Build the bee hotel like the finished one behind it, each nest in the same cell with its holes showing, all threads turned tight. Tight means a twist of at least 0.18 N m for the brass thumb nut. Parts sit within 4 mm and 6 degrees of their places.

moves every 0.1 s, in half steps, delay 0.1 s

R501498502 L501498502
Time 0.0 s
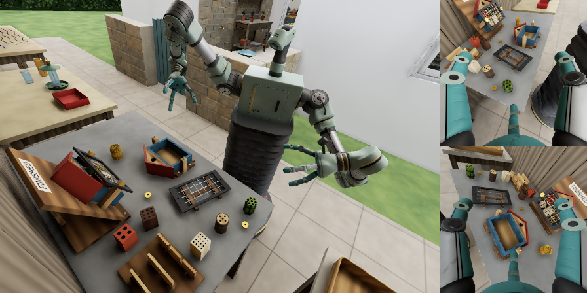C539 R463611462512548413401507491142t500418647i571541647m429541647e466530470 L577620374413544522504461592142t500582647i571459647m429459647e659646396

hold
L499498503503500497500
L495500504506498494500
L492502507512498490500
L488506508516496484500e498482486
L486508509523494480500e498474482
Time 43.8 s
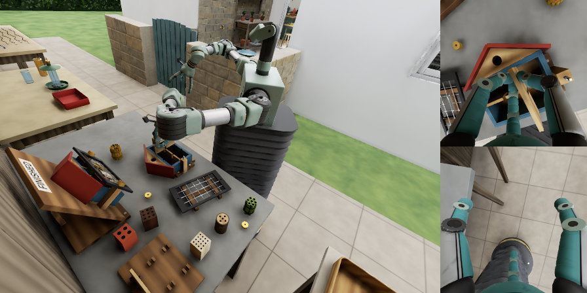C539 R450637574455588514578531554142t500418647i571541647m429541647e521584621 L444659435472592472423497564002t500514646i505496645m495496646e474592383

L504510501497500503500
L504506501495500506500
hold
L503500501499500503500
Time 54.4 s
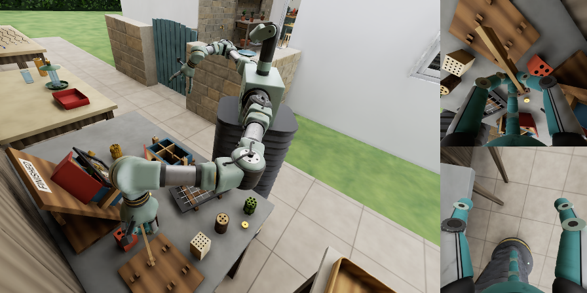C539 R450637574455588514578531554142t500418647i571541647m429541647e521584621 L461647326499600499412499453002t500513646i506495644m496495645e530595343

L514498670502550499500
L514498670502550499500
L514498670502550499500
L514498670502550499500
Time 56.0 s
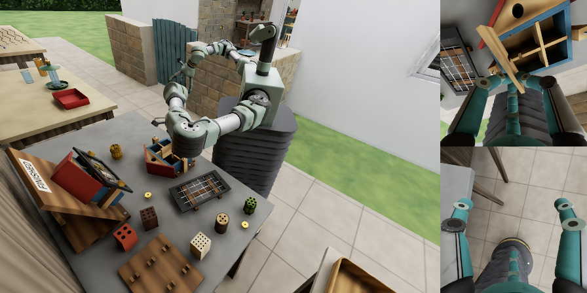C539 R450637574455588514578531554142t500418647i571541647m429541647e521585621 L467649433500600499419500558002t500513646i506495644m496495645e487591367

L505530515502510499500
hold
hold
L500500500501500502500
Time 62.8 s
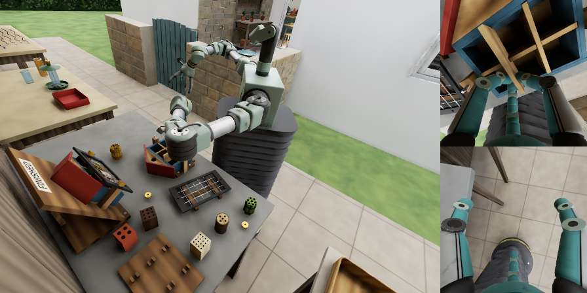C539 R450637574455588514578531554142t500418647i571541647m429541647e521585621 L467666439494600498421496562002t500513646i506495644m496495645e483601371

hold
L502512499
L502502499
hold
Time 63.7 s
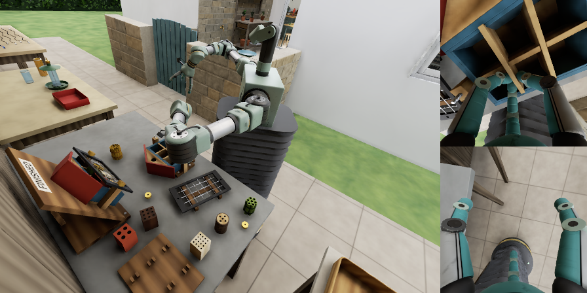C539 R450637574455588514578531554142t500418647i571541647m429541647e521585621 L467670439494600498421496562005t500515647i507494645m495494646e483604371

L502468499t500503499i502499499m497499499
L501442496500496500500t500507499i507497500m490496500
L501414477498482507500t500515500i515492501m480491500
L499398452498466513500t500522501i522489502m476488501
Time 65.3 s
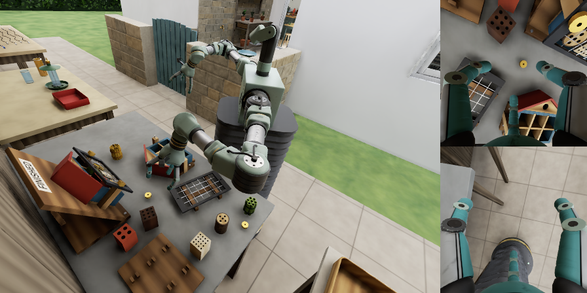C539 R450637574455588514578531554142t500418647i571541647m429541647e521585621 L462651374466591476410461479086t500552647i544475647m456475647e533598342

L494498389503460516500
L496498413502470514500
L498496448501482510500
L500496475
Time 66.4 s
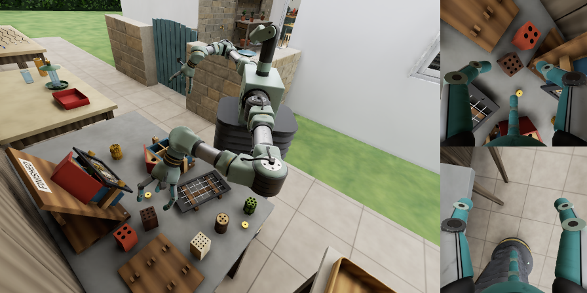C539 R450637574455588514578531554142t500418647i571541647m429541647e521585621 L461651354465588469422454457086t500552647i544475647m456475647e545597340

hold
hold
hold
L491512492512500486500t500495500i496502500m504502500
L479526481524500471500
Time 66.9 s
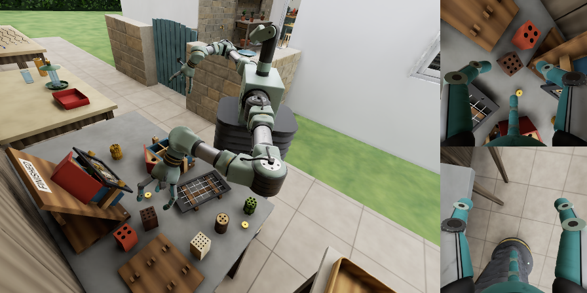C539 R450637574455588514578531554142t500418647i571541647m429541647e521585621 L461651354465588470422454457086t500551647i544475647m456475647e545597340

L468540472533498460500t500495500i496502500
L466546471537500457500t500495500i496503500m504502500
L469550474537500457500t500495500i496503500m505502500
Re497502499 L474552479534500462500t500495500i496503500m504502500e412504521
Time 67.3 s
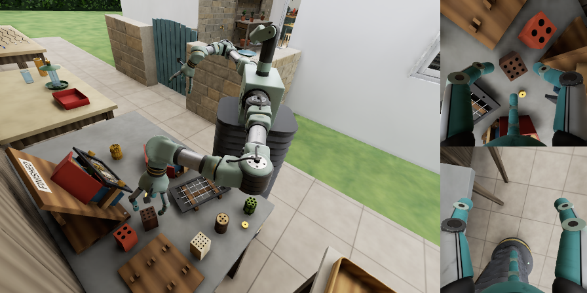C539 R450637574455588514578531554142t500418647i571541647m429541647e521585621 L456658351485598487415480451074t500545647i539478647m460477647e536598341

L483550486525500473500t500495500i495502500m505503500
L494546494t500495500i495502500m505503500
L499530498t500495500i495502500m505503500
Lt500494500i495503500m505503500
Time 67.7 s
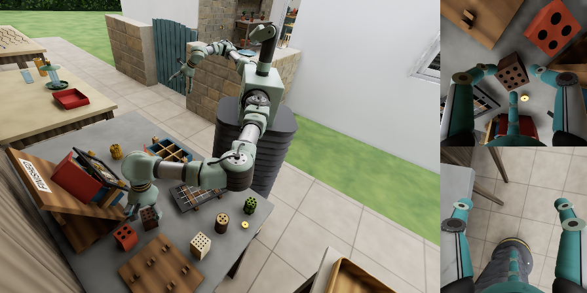C539 R450637574455588514578531554142t500418647i571541647m429541647e521585621 L454668349500600501413500450060t500538647i533481647m467481647e524599344

L503502501t500494500i495503500m505503500
Lt500494500i500501500m506503500
Lt500494499m501501499
Lt500494500
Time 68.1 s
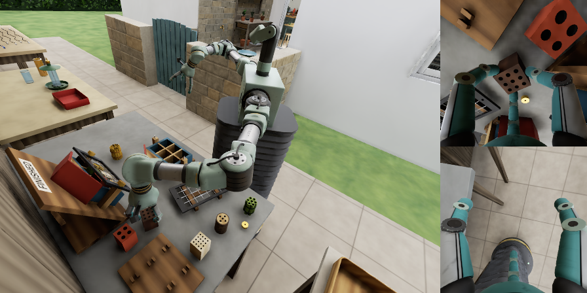C539 R450637574455588514578531554142t500418647i571541647m429541647e521585621 L454668349500600501414500450053t500531647i532482647m469483648e524599344

Lt500497499i494502498m506503498
Lt500493498i485507496m515508496
Lt500488495i478511492m522512492
Lt500486494i476512491m524512490
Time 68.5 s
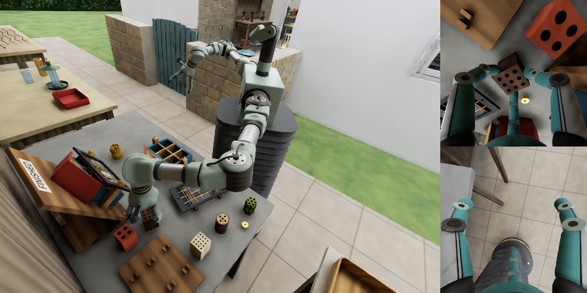C539 R450637574455588514578531554142t500418647i571541647m429541647e521585621 L454669349500600500414500450048t500528646i531483647m471484647e524599344

L503494501t500486494
L503492501m523510491
L503476501
L503452501m524510491
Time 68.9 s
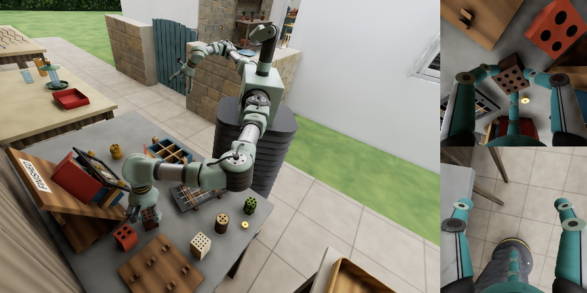C539 R450637574455588514578531554142t500418647i571541647m429541647e521585621 L454668349500600500414500450046t500526645i531484646m471485646e524599344

L501418508500510500500
L499388523500524500500
L494384554500538500500
L488402594500548500500i476509491m524509491
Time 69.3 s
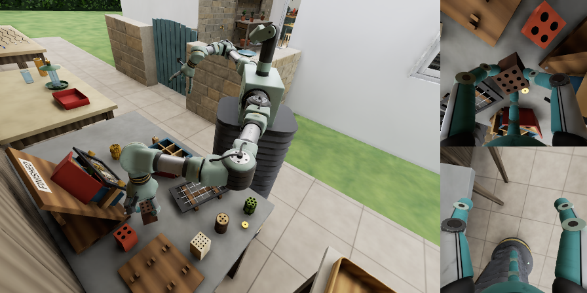C539 R450637574455588514578531554142t500418647i571541647m429541647e521585621 L454656350500600500410500456046t500526645i531484646m471485646e525597344

L484434627500552500500
L481464645499552498500
L479484653499552498500
L481494657500552500500e417486541
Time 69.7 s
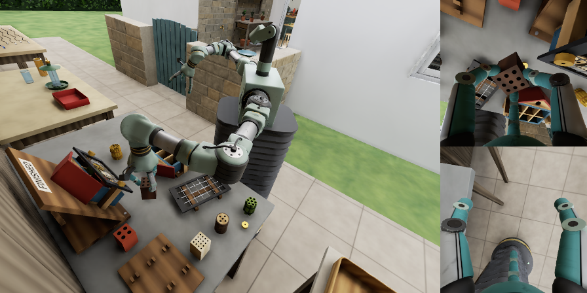C539 R450637574455588514578531554142t500418647i571541647m429541647e521585621 L450645373500600500401500487046t500526645i531484646m471485646e516594347

L481498657500552500500
L481496657500552500500t500488496i475509491m525508491
L481496657502552499500
L481496657502552499500
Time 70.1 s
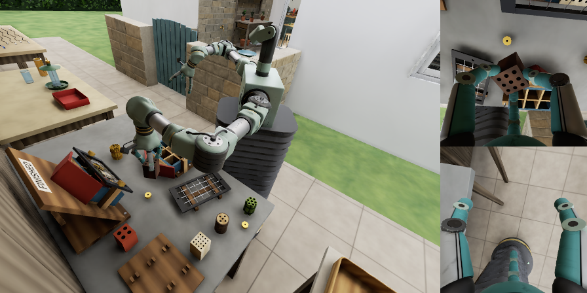C539 R450637574455588514578531554142t500418647i571541647m429541647e521585621 L446645395500600499401500513046t500525645i531484646m471484647e505592353

L481498657502552499500i476508491m525508490
L480498655500552500500
L481498651501552502500
L483498644503550501500
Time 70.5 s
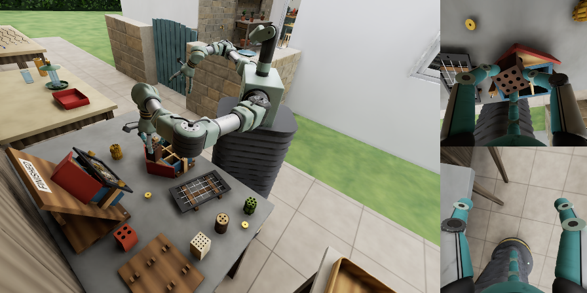C539 R450637574455588514578531554142t500418647i571541647m429541647e521585621 L442646421501600500409501541046t500525645i531483646m472483647e489591365

L486502622503542501500
L491510591502530499500
L495514556500518500500
L497512530500510500500
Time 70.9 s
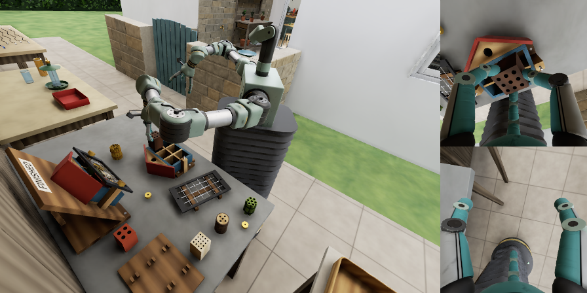C539 R450637574455588514578531554142t500418647i571541647m429541647e521585621 L439647440501600500421500561046t500525645i531483646m472483647e477590379

Lt500490496i475508491m525508490
hold
hold
hold
hold
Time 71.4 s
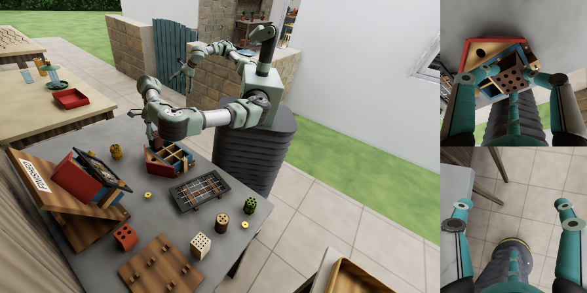C539 R450637574455588514578531554142t500418647i571541647m429541647e521585621 L439648443501600500422500563046t500525645i531483646m472483647e475591382

hold
L503498497
Lt500491496i474507490m525507490
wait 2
L500506500499500498500
L498514501499500496500
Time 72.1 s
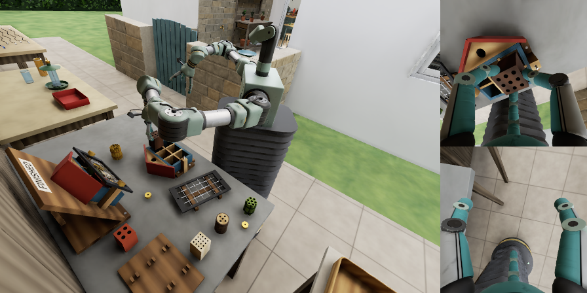C539 R450637574455588514578531554142t500418647i571541647m429541647e521585621 L439648442501600500422500563046t500525645i531482646m471483647e475591382

L499522503
L500524500
L502526499t500492497m526507490
L502530499
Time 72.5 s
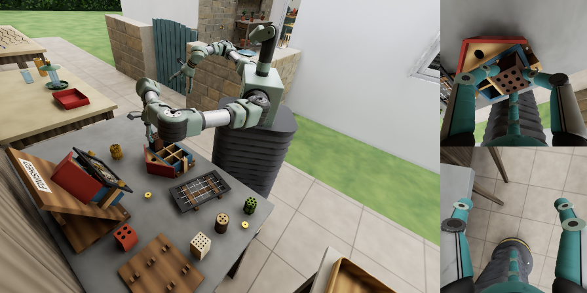C539 R450637574455588514578531554142t500418647i571541647m429541647e521585621 L439652443502600499422502563046t500525645i531482646m471483647e474593383

L502538499
L502544499
L502548499
L502546499
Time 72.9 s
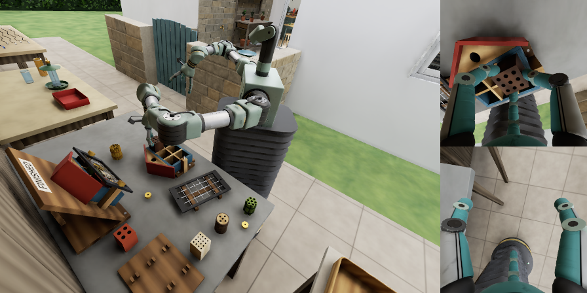C539 R450637574455588514578531554142t500418647i571541647m429541647e521585621 L439658443502600499422502563046t500525645i531482646m471483647e474596383

L502540499
L502532499t500493498m526506490
L502520499
Li474507491
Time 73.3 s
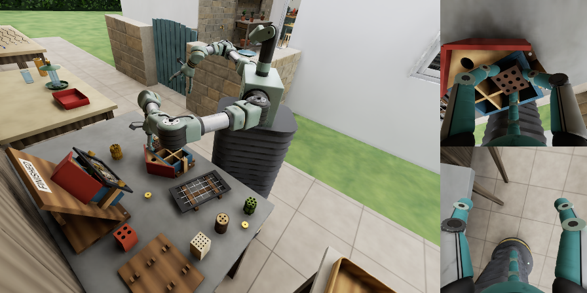C539 R450637574455588514578531554142t500418647i571541647m429541647e521585621 L438665443502600499422502563046t500525645i531482646m472483647e474601383

Li474507490
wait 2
Lt500497499i487504496m513504496
Lt500501500i499500500m501500500
L504494499t500501500i501499500m499499500
L503488497t500503500i502499500m498499500
L503464497t500504500i502498500m497498500
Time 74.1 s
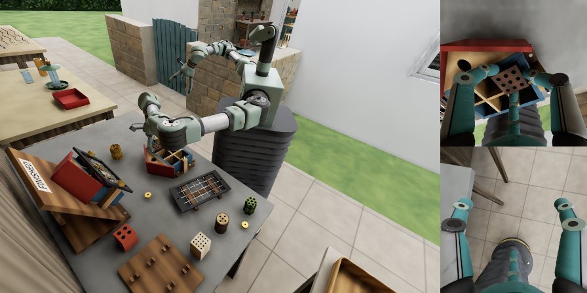C539 R450637574455588514578531554142t500418647i571541647m429541647e521585621 L438667443502600499422502563050t500526646i533482647m470482647e474602383

L503440491499500504500t500511501i506496500m494496500
L512424458498500520500t500519501i512492500m487493500
L522428417495498537500t500520501i512493500m488493500
L530450382492498555500t500513500i507496500
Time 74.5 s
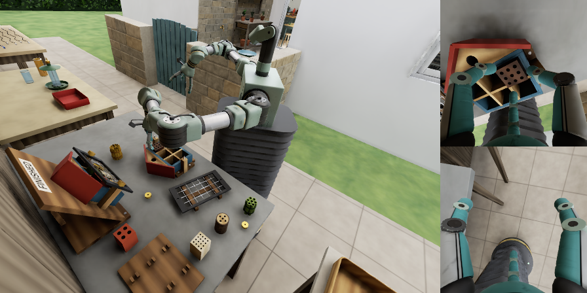C539 R450637574455588514578531554142t500418647i571541647m429541647e521585621 L439659441500600499422500563067t500538647i539478647m463479647e475597381

L536470363491498564500i501499499m497498499
L537486352490498560500t500502500i499500500
L538492347488498550500t500501500
L535496344484496530500
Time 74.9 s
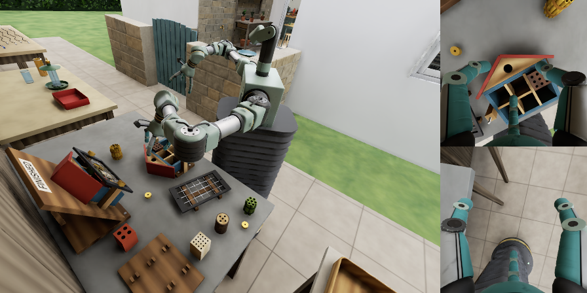C539 R450637574455588514578532554142t500418647i571541647m429541647e521585621 L443653421468594494425478563086t500551647i545474646m456474647e493595361

L534496342483494512500
L531496341481494500500
L529494340482492495500
L523496340483492493500
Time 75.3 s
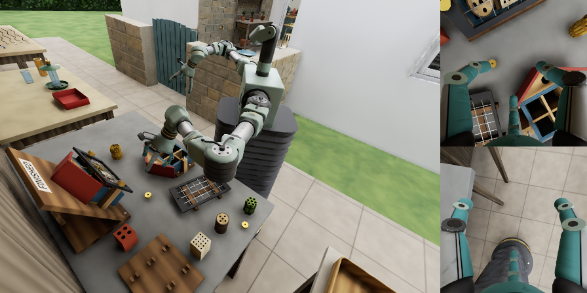C539 R450637574455588514578531554142t500418647i571541647m429541647e521585621 L449652392457589484426476563087t500551647i544474647m456474646e520597345

L516494340482492491500
L508494338484494490500
L500494341486494488500
L489494346489494493500
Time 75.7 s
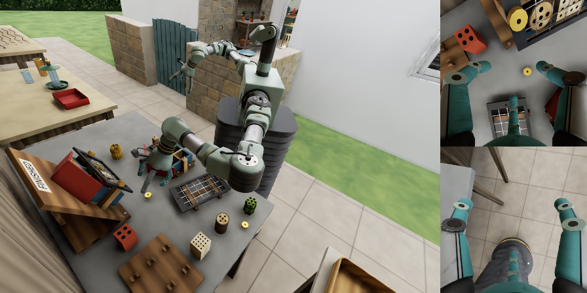C539 R450637574455588514578531554142t500418647i571541647m429541647e521585621 L451652368462589475423484562087t500551647i544474647m456474646e531598342

L481494359489494499500
L477496381490496503500
L479494408492498507500
L486494443
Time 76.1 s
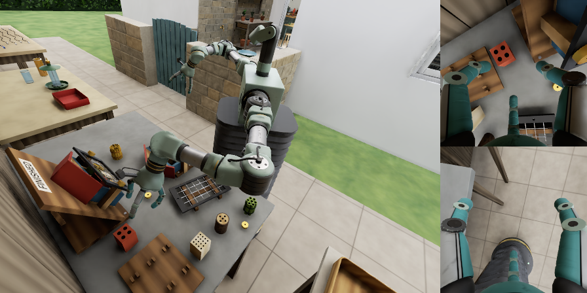C539 R450637574455588514578531554142t500418647i571541647m429541647e521585621 L448651342465588468421490560087t500551647i544474647m456474646e537598341

hold
L499496492
hold
L503498501498500501500
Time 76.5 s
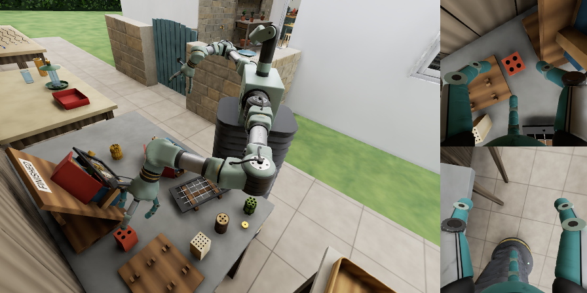C539 R450637574455588514578531554142t500418647i571541647m429541647e521585621 L447651337463587467421489560087t500551647i544474647m456474646e538598341

hold
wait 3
L501496502
L501494504
L502494506
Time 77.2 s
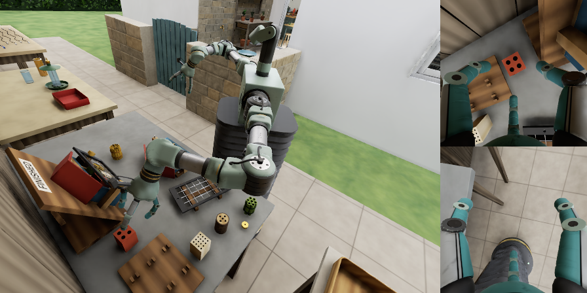C539 R450637574455588514578531554142t500418647i571541647m429541647e521585621 L447651337463587466421490561087t500551647i544474647m456474646e538598341

hold
L501496504
hold
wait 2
L491512490512500486500t500495500i496503500m504503500
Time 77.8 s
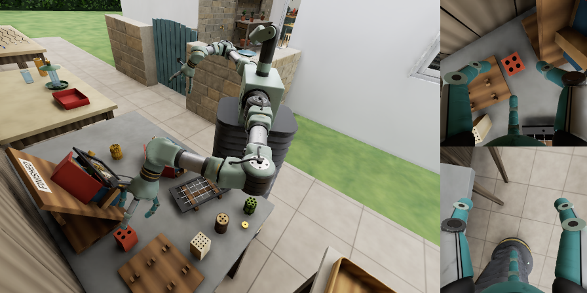C539 R450637574455588514578531554142t500418647i571541647m429541647e521585621 L447651337463587467421490561087t500551647i544474647m456474646e537598341

L479528479526498471500
Re497500499 L468540470537498459500t500495500i496503500m504503501e401490525
L464546467541500456500t500495500i496503500m504502500
L468544470539500458500t500495500i496503500m504502500
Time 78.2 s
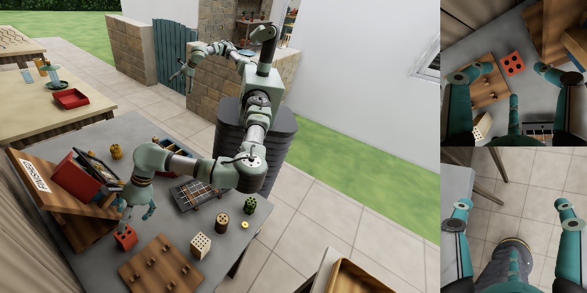C539 R450637574455588514578531554142t500418647i571541647m429541647e521585621 L444656334478595479419494559077t500546647i541477647m459477647e525597344

L473542475534500462500t500495500i495502500m505502500
L483542485526500471500t500495500i495502500m504502500
L491544492515500483500t500494500i495502500m504503500
L499538496t500494500i495503500m504503500
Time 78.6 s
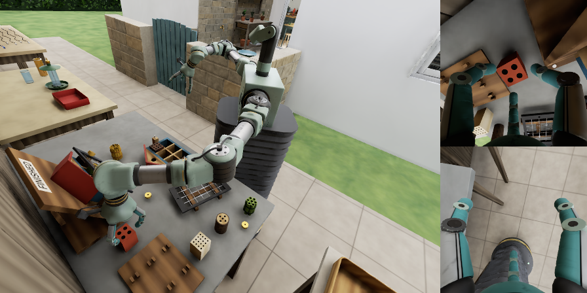C539 R450637574455588514578531554142t500418647i571541647m429541647e521585621 L440663331497600497419499558067t500541647i536479647m464479647e510597350

L504524499t500494500i495503500m504503500
Lt500494500i495503500m505502500
L503500501t500494500i498501500m505502500
Lt500494500i500500499m500499500
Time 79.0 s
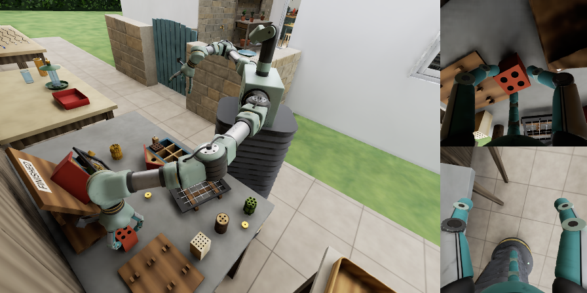C539 R450637574455588514578531554142t500418647i571541647m429541647e521585621 L440669330500600500419500558054t500533647i531482647m468482647e507599352

Lt500494500m500499500
Lt500497499i494503499m505503499
Lt500492496i486508496m515508495
Lt500486494i479512493m522513492
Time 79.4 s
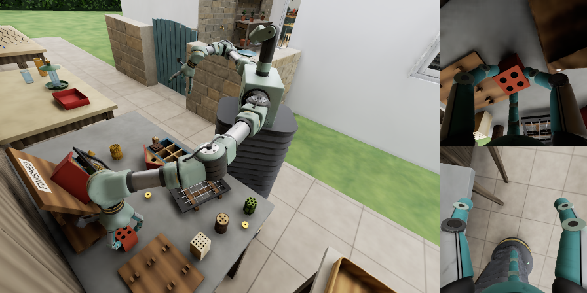C539 R450637574455588514578531554142t500418647i571541647m429541647e521585621 L439669331500600500419500558049t500527647i530483646m469483647e506599352

Lt500484493i477512491m524513490
Lt500485494i478511491m523512491
Lm523511491
L503494501i478510491
L503492501
L503474501
L503446501
